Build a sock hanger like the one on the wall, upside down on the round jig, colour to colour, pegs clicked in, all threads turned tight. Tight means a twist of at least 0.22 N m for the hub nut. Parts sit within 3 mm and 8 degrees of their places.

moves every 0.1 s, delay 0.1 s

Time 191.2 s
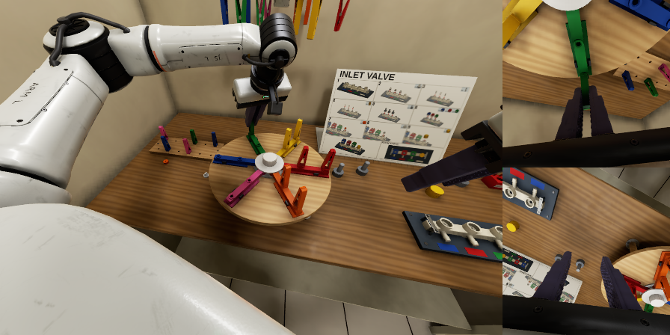C546 R576558293508593537401513490050e618498210 L502576368483586548406500466011e439521327 E528546

hold
hold
L500505500
L500500500
L500498500
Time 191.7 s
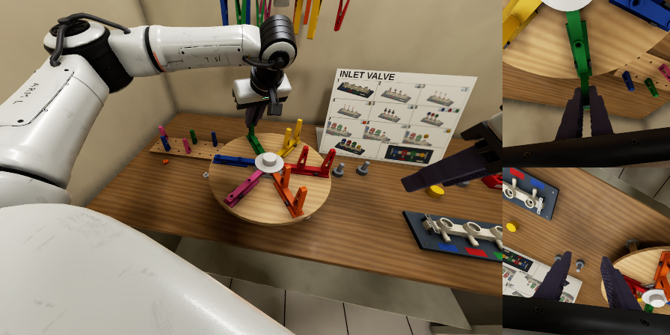C546 R576558292508593537401513490050e618498209 L502576368483586548406500466011e439521327 E528546

hold
hold
hold
L501499500500501500516
hold
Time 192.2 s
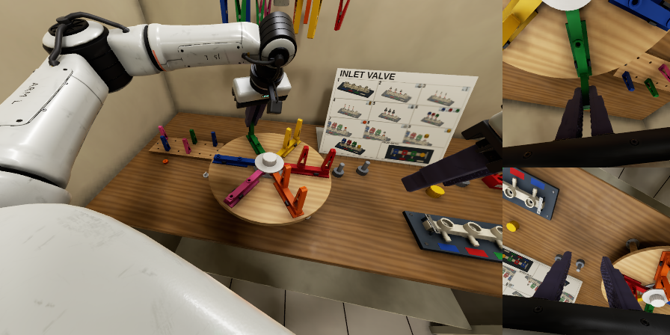C546 R576558292508593537401513490050e618498209 L502576368483587547406500466011e439521327 E528546

L500499500500500500500
hold
hold
hold
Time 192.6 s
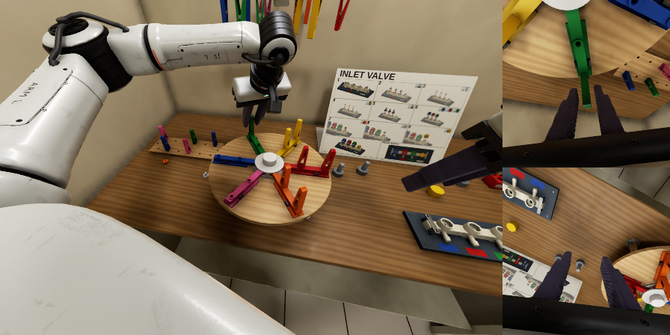C546 R576558293508593537401513490050e617498209 L502576368483587547406500467027e439521327 E528546

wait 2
L502491495
L504479488
L507464480e507470491
L505457474499497500500e507454484
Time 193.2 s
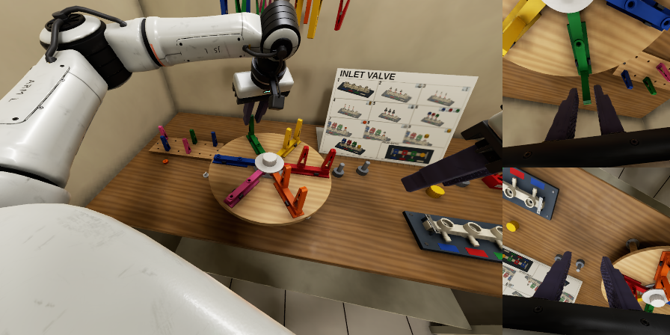C546 R576558292508593537401513490050e618498209 L503571366483587547406500467027e440519326 E528546

L480473476497483499500e494457481
L451498481494468497500e478472484
L437513485493461495500e467487487
L435517486494459494500e461501491
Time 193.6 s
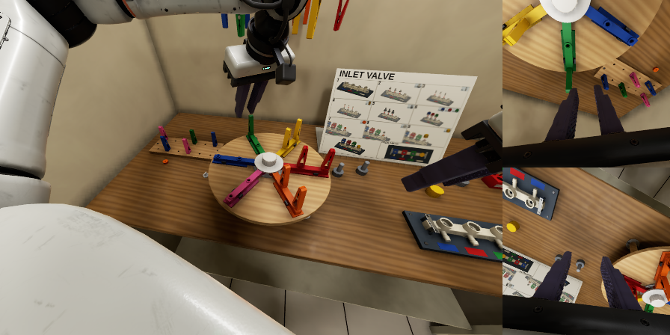C546 R576558293508593537401513490050e617498209 L494560356475589538417500444027e437502320 E528546

L436518487494458493500e456513494
L438519491495457492500e453520493
L440520499497456492500e454523490
L442519508499456492500
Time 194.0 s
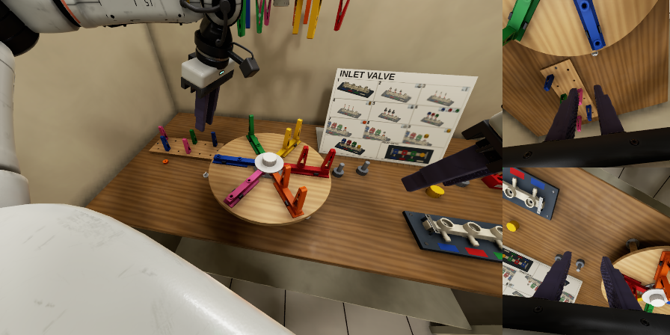C546 R576558293508593537401513490050e618498209 L466568351469594511467501406027e417506316 E528546

L446518518500456492500
L449519527501456492500
L454519535503458493500
L458517542505459494500
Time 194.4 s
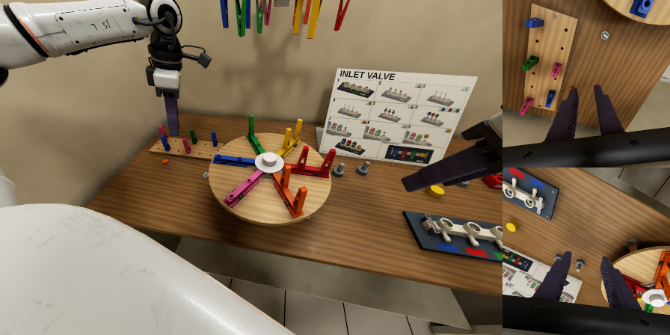C546 R576558292508593537401513490050e618498209 L442577358481598492534499406027e401518311 E528546

L461516548506460494500
L463516551507462495500
L464516552508463497500
L466515549508466498500
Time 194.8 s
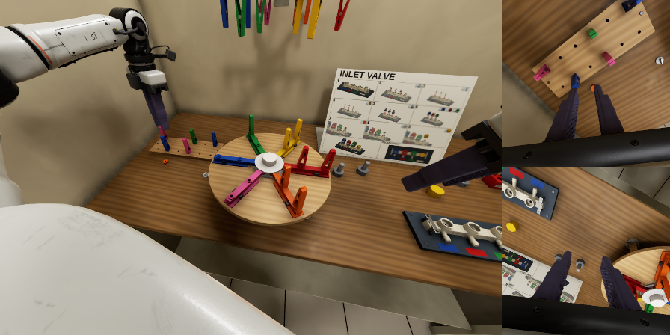C546 R576558292508593537401513490050e618498209 L424585377496600492583498444027e401523312 E528546

L476514537506475499500
L487512524504485500500
L495507513503494501500
hold
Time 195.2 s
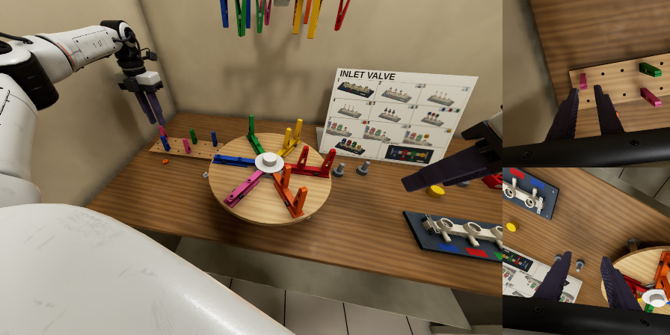C546 R576558292508593537401513490050e618498209 L412591392501600498598499481027e410526319 E528546

hold
hold
hold
hold
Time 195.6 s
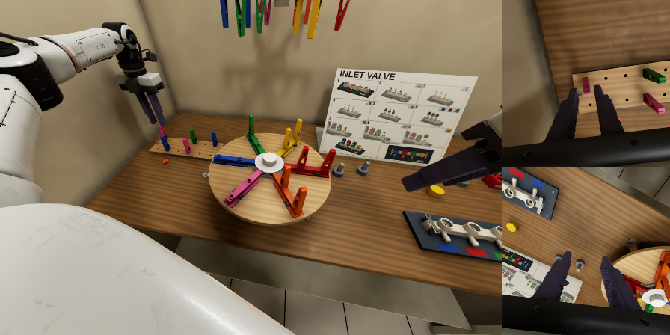C546 R576558292508593537401513490050e618498209 L412591394500600500598500482027e410526319 E528546

L500506500
L501514500
L501520499
L501521499
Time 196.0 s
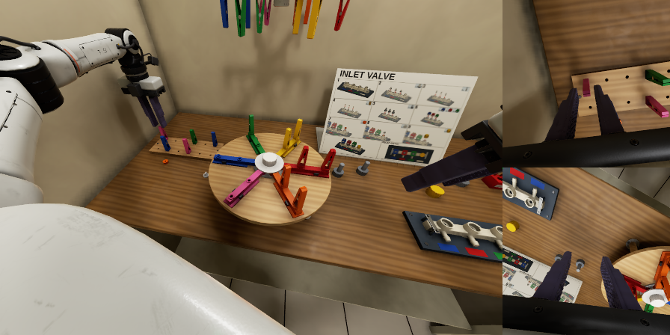C546 R576558292508593537401513490050e618498209 L412595394500600500598500481027e409527319 E528546

L500519499
L500516499
L500509500
hold
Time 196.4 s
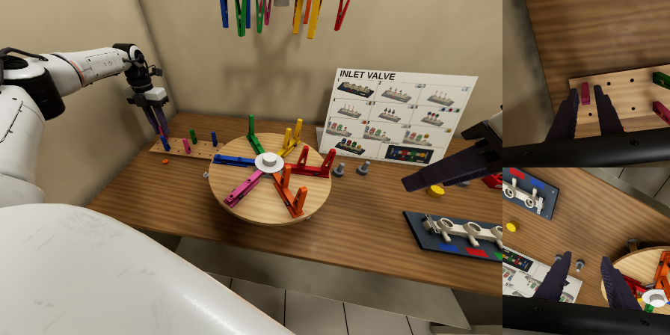C546 R576558292508593537401513490050e618498209 L412603393500600500598500481027e408530318 E528546

hold
L500500500500500500473
L500500500
hold
hold
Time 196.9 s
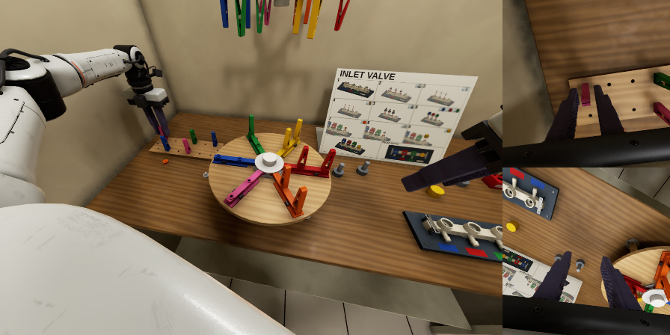C546 R576558292508593537401513490050e618498209 L412604393500600500598500481024e408530319 E528546

hold
hold
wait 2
L500488500
L501475499
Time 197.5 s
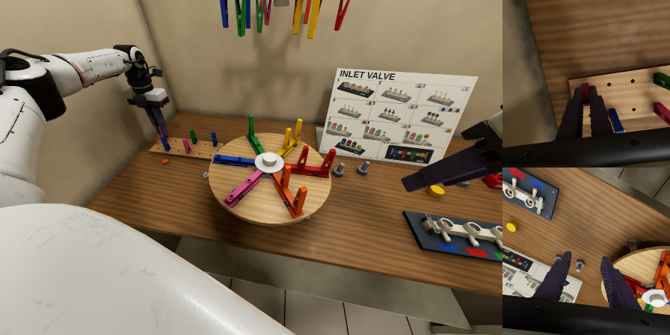C546 R576558292508593537401513490050e618498209 L412603393500600500598500481011e408530319 E528546

L506458494500501500500e497480494
L512448486500502500500
L521452474500504500500
L530464463499506500500
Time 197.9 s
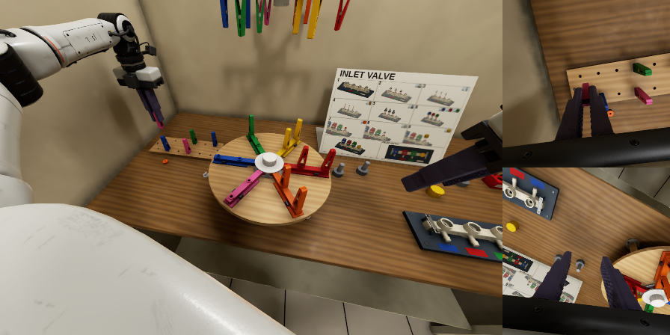C546 R576558293508593537401513490050e617498209 L416584389500600501598500479011e406523316 E528546

L537477456499507500500
L542487452499508500500
L544492450498508500500
L544492449498508499500e491500491
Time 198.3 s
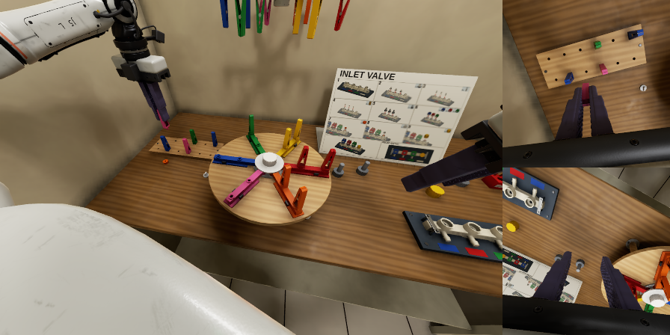C546 R576558293508593537401513490050e618498209 L433574370499600502595501468011e395522307 E528546

L544492449498508499500e495497494
L544492449499509499500e500495498
L545493449499509499500e504492501
L545493449498508499500e509487504
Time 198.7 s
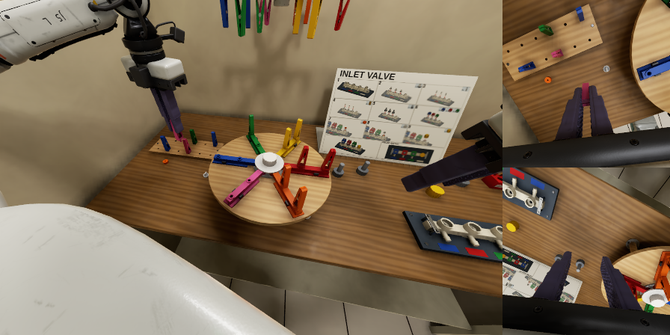C546 R576558292508593537401513490050e618498209 L452570348500600502590501456011e393521304 E528546

L545492449498508500500
L545492449498508500500
L545493449498508499500
L545493450498509499500e528472508
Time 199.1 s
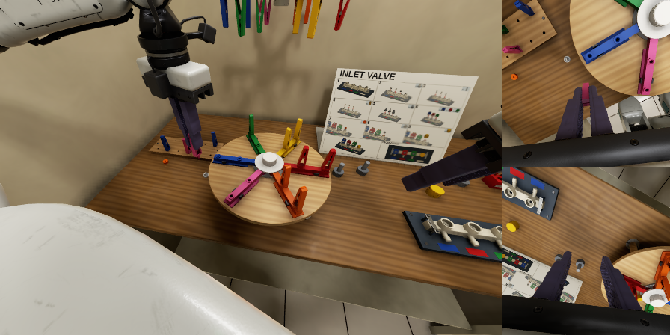C546 R576558293508593537401513490050e617498209 L471566326499600501584502446011e399513307 E528546

L544498450498509499500e534470507
L542504452499508499500e536474508
L529513467499505499500e527486507
L514520485498502499500
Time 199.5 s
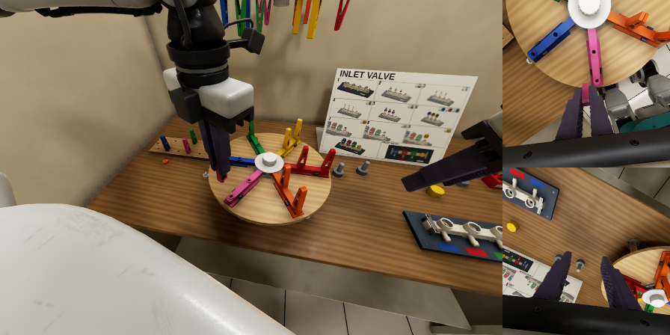C546 R576558293508593537401513490050e617498209 L489566306499600502577502436011e413501310 E528546

L505515495
hold
L501501499
hold
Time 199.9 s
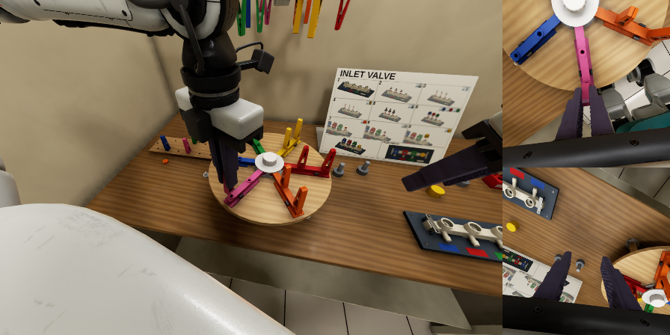C546 R576558292508593537401513490050e617498209 L491571303500600500576500435011e417501312 E528546

hold
L501505501
L502511501500501500500
L502513501
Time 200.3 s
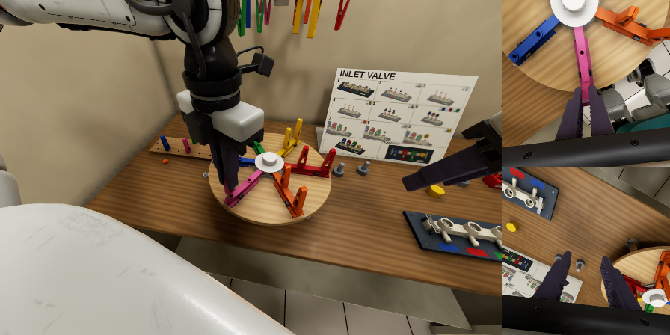C546 R576558293508593537401513490050e618498209 L491573303500600500576500435011e417501312 E528546

L501513501
L501515500
L500517500
L500516501
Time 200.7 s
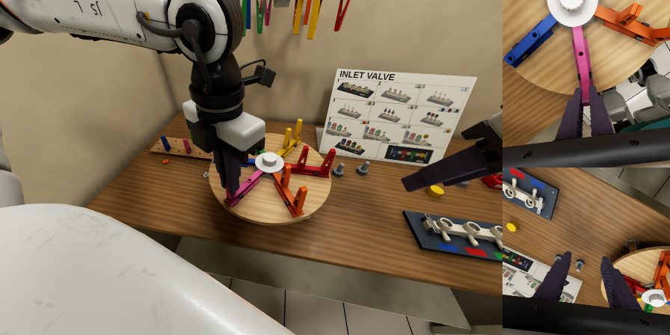C546 R576558293508593537401513490050e618498210 L492576304499600501576501435011e418502314 E528546

hold
hold
hold
L501506501
L501500501
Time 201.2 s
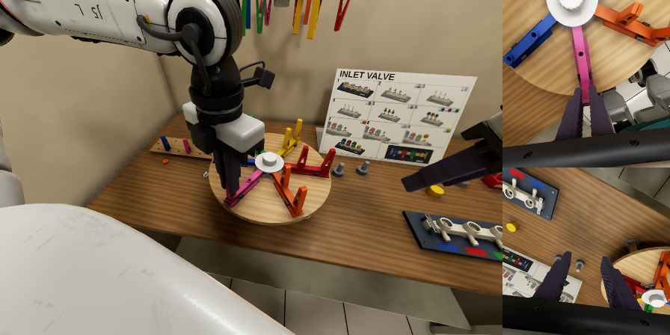C546 R576558293508593537401513490050e618498210 L492576304500600500576501435011e418503314 E528546

L501499500
hold
L500499500
hold
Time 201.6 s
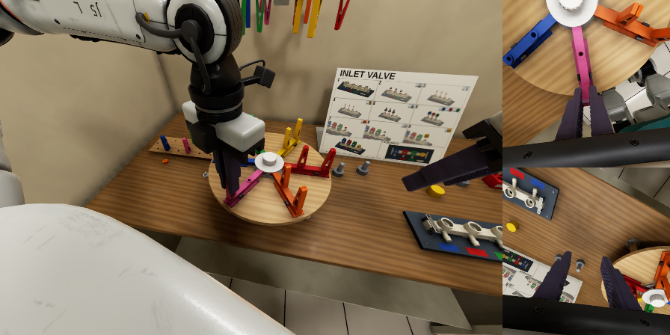C546 R576558292508593537401513490050e617498209 L491576303500600500576500435011e418502314 E528546

hold
hold
L500499500500500500517
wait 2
L500500500
hold
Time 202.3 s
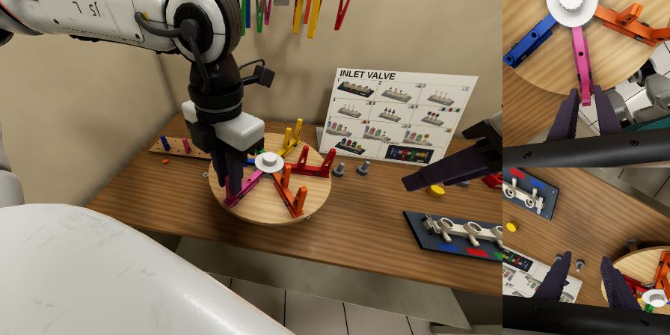C546 R576558292508593537401513490050e617498209 L492576303500600500576500435028e417503314 E528546

hold
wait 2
L500489500
L500476501e498490493
L499461502500499500500
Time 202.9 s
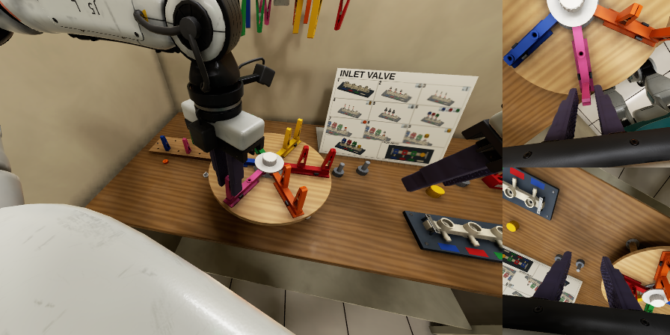C546 R576558292508593537401513490050e617498209 L492574303500600500576500435028e417502313 E528546

L495456507500498500500
L482479524500495500500
L470508541500491500500
L464522549500489500500e471528498
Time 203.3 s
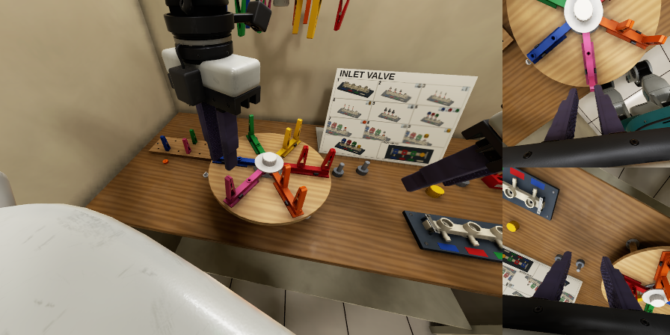C546 R576558293508593537401513490050e617498209 L488560309500600500578500438028e413500310 E528546

L464523550500489500500e474526496
L464523549500490501500e478525496
L464524549501490501500e483523497
L465524550501489501500e486520497
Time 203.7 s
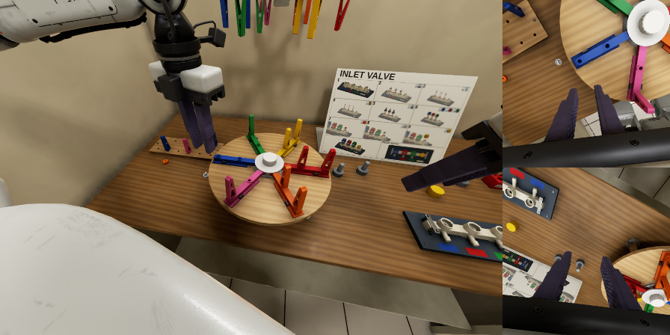C546 R576558292508593537401513490050e618498209 L472569330501600499587499451028e401512309 E528546

L464523551501489500500e490515497
L464523551501489500500e494512499
L465523550501489501500
L465524549501489501500
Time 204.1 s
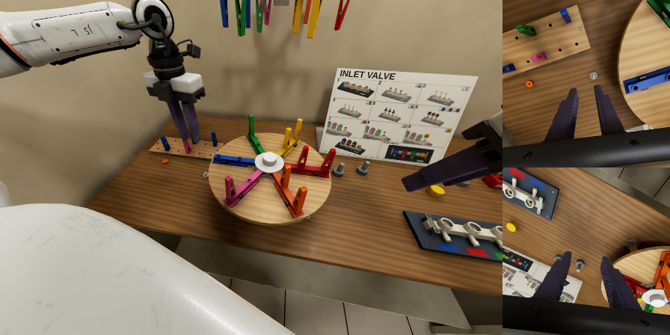C546 R576558292508593537401513490050e618498209 L457579352501600499594499466028e397520308 E528546

L467523546502490501500
L476520534502493501500
L486515521502496501500
L494509510
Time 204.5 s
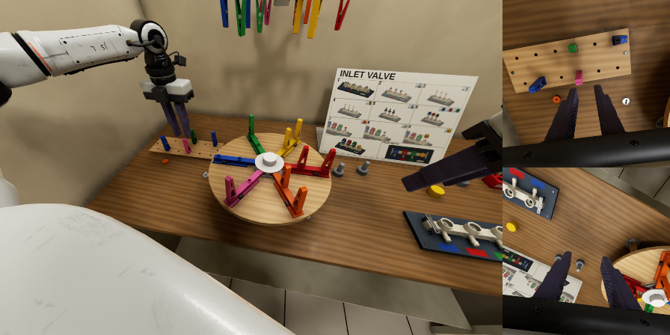C546 R576558292508593537401513490050e618498209 L443589370500600499598499480028e399523310 E528546

hold
hold
hold
L500506501
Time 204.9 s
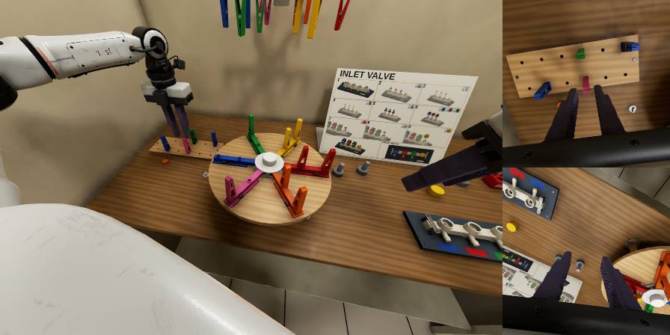C546 R576558292508593537401513490050e617498209 L442591372500600500598500481028e399523311 E528546

L500514501
L500520500
L501521500
L501519500
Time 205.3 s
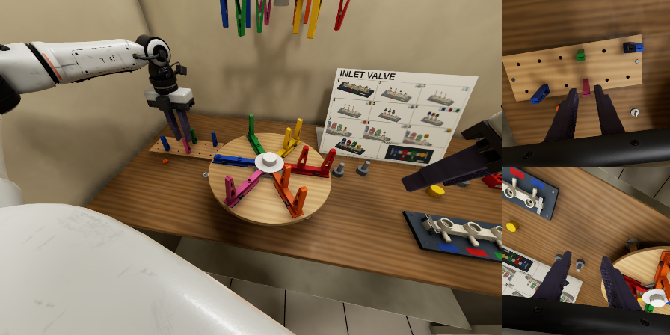C546 R576558292508593537401513490050e617498209 L442597373500600500598501481028e399525311 E528546

L500516500500500499500e499511502
L500509500
hold
L501499500500500500500
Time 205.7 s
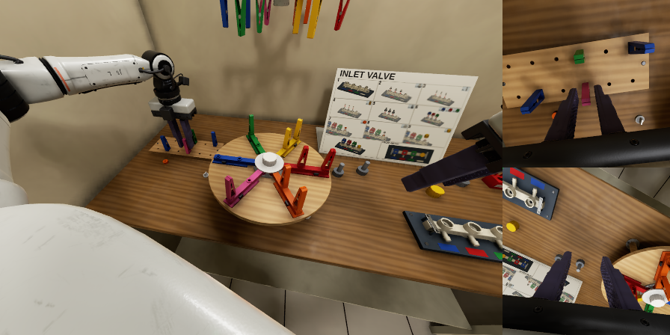C546 R576558292508593537401513490050e618498209 L442603373500600500598500482028e399528312 E528546

L500500500500500500472
L500500500
hold
hold
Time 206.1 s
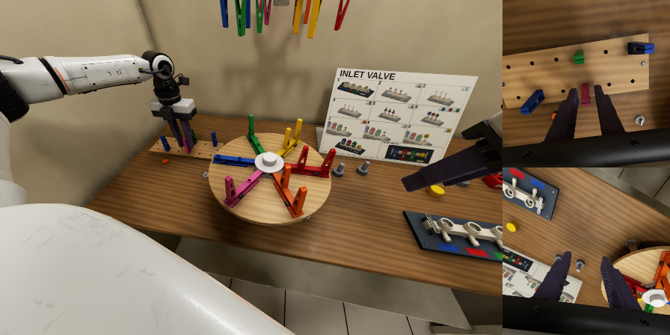C546 R576558292508593537401513490050e617498209 L442603373500600500598500481028e399528312 E528546

hold
hold
hold
hold
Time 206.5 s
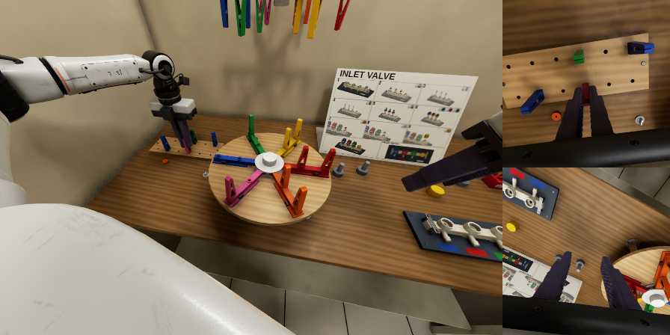C546 R576558292508593537401513490050e617498209 L442603373500600500598500481011e399528312 E528546

L500489500
L500476499
L503460494500501500500
L507449486500503500500
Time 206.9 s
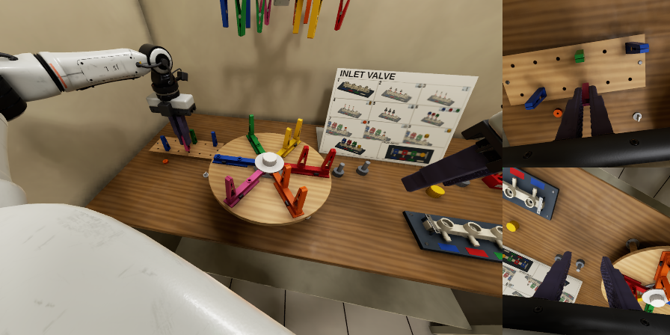C546 R576558292508593537401513490050e618498209 L442598373500600500598500481011e398527311 E528546

L514451472499505501500
L521460459499508501500
L527473451499510500500
L531483447499510500500e496493494
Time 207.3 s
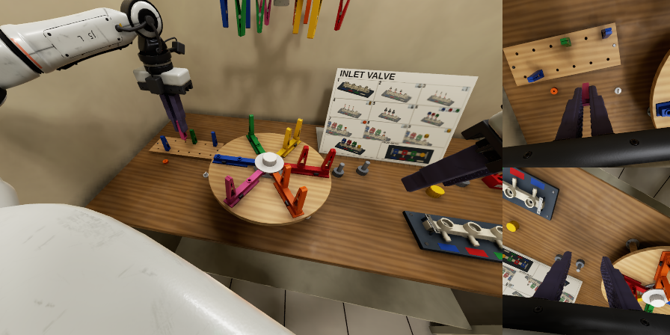C546 R576558292508593537401513490050e617498209 L448578361500600501597500474011e396523308 E528546

L535488447499511500500
L540489449498512500500
L546489454498512500500
L550489459499511500500e529474513
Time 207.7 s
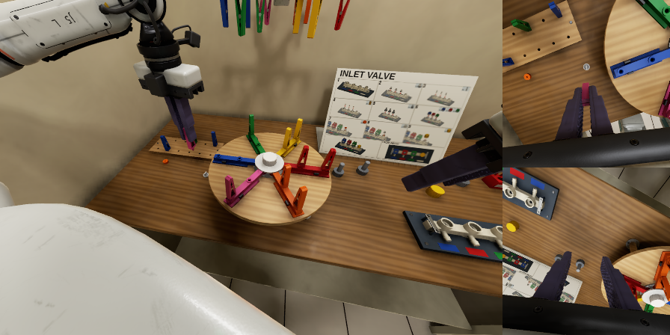C546 R576558293508593537401513490050e617498209 L463571339500600501591501458011e397519308 E528546

L554489464499511500500e537471515
L557490469498511499500e544472515
L558496472498511499500e548476514
L554504475499510499500e547482512
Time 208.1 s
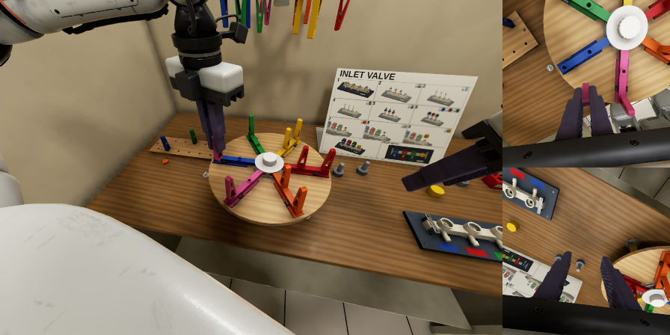C546 R576558293508593537401513490050e617498209 L486565323499600501582501443011e413507314 E528546

L536513483500507499500
L516519492
L505514498
L501506499499500499500
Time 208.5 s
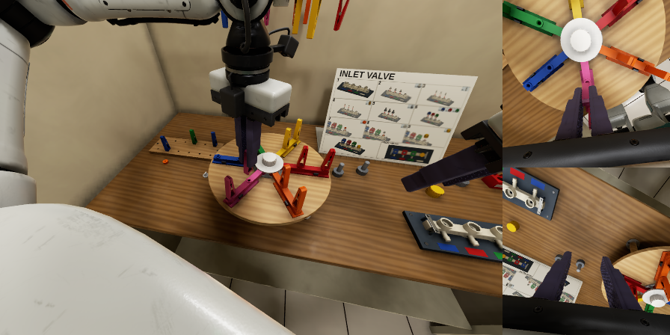C546 R576558293508593537401513490050e617498209 L501570316499600501576501435011e427503318 E528546

hold
L500500500
L500501501
L500506501
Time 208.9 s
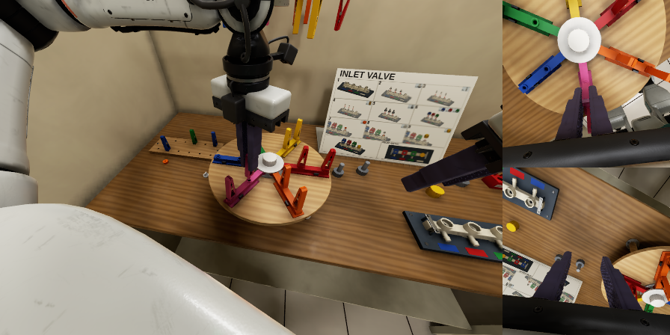C546 R576558292508593537401513490050e618498209 L502571315500600500576500435011e426504318 E528546

L501511500
L500513500
L500513500
L501514500
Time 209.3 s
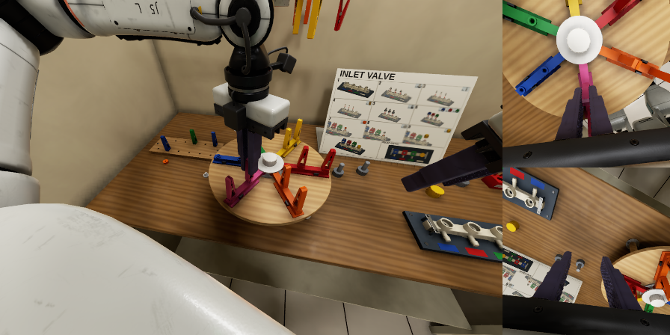C546 R576558293508593537401513490050e618498209 L502575316500600500576500435011e427505319 E528546

L500516500
L500514500
hold
hold
L501506501
